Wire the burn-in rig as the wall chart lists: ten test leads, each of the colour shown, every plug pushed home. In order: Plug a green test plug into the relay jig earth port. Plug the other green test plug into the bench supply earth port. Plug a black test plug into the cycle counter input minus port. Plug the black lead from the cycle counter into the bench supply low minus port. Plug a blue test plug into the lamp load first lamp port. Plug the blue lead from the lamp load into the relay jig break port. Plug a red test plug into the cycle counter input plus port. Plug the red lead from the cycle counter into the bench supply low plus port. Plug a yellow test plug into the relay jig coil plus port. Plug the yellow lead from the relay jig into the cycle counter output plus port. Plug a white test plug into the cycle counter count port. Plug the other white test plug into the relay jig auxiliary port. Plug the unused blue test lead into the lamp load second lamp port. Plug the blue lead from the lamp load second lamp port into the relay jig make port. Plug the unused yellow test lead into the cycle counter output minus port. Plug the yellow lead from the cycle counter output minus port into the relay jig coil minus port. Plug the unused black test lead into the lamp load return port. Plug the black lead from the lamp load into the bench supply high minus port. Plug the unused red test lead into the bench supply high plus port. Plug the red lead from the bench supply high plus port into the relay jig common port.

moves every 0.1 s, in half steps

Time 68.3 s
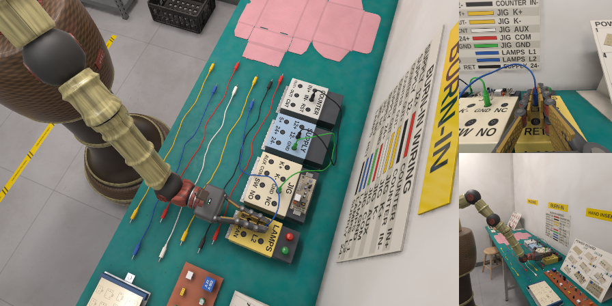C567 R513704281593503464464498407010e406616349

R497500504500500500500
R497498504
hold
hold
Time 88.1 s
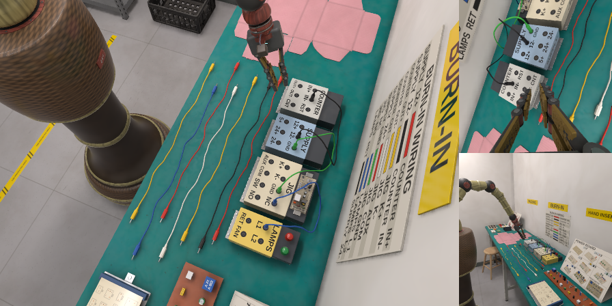C567 R529694391532591473406533499019e438550409

R509518556530522518500
R509524554532524518500
R507532553533528523500
R507538551533528525500
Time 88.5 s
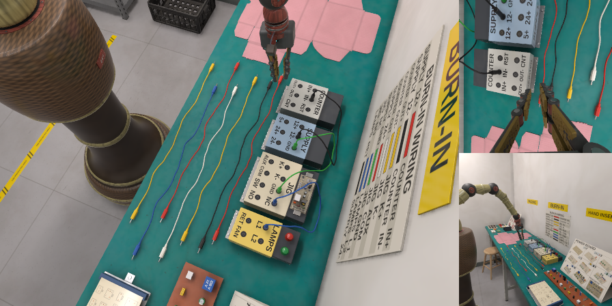C567 R531700403514598490404516523019e447555410

R506538543529524524500
R504532533522520519500
R501522520515512512500
R497512510507506505500
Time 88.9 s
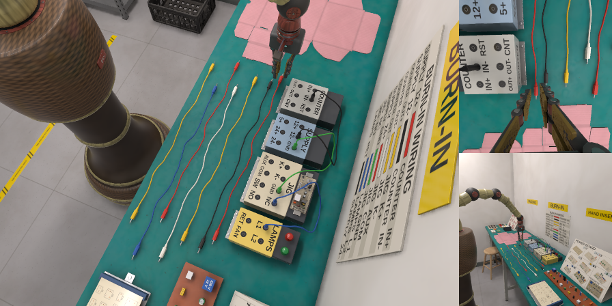C567 R533707409501600502407501536019e452567409

R496504501504502501500
hold
R498496498
hold
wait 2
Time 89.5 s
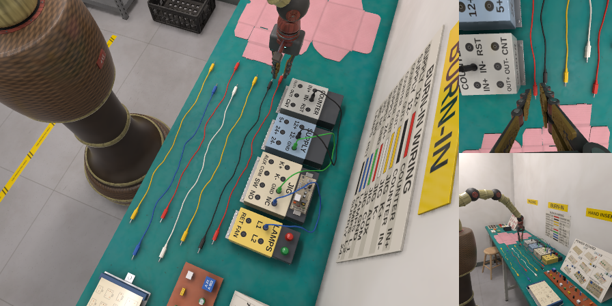C567 R533707409502600503407500536019e452569408

R497496496
hold
hold
R498496498
hold
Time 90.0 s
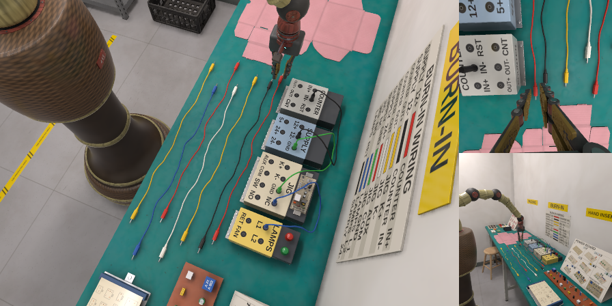C567 R533707409502600503407500536019e452569408

hold
R496504497
R496514497
R496528497
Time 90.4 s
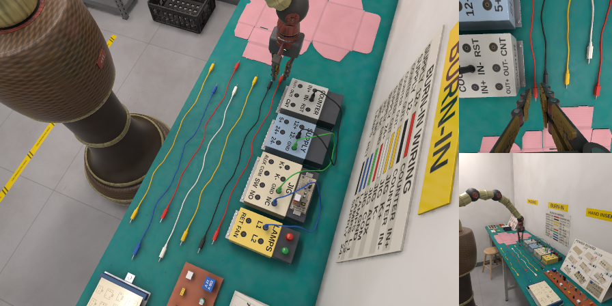C567 R533710409502600503407500536019e453570408

R498538498500502500500
R496540499
R498528500
R498516500
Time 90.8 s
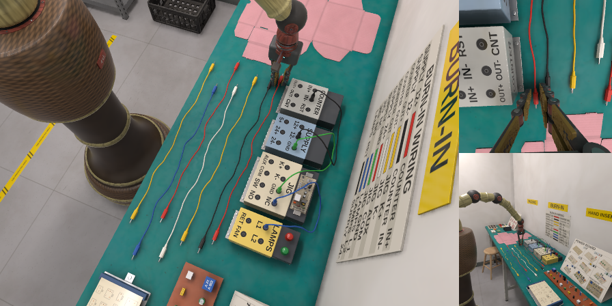C567 R533718409501600503407500537019e454577408

R496508497
R496502497
hold
hold
R496502497500500500481
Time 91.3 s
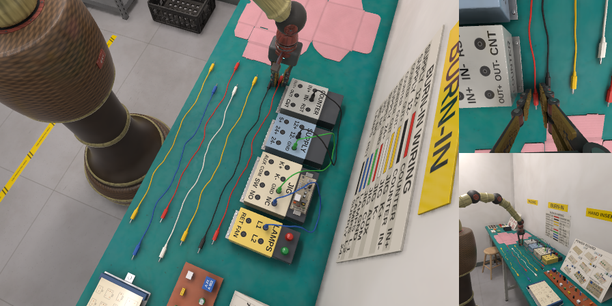C567 R533718409501600503407500537019e454578408

hold
hold
hold
hold
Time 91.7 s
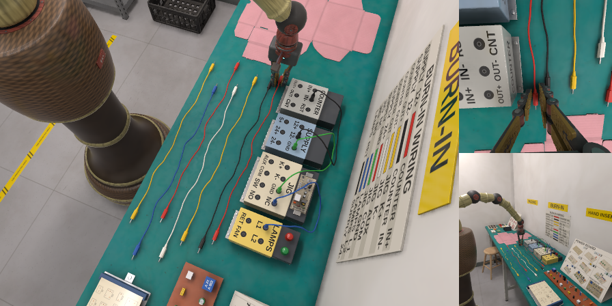C567 R533718409501600503407499537013e454579408

hold
hold
hold
hold
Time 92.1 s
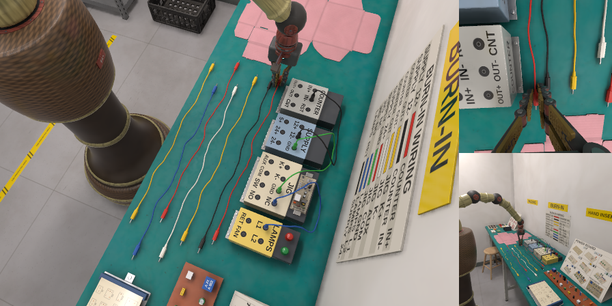C567 R533719409501600503407500537010e454579408

hold
R500488498500498498500
R500474500499496496500
R503454506495492491500
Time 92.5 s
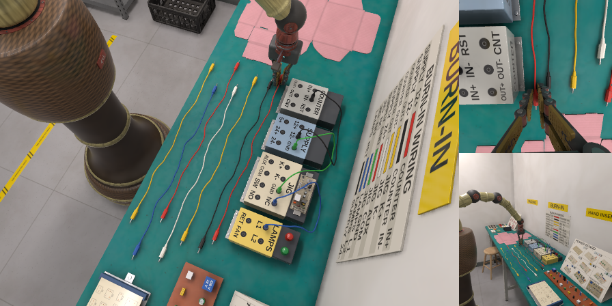C567 R533716409503600502406502535010e454576408

R504438515490486487500
R509428525483478480500
R516426534475470475500
R522432545472464470500
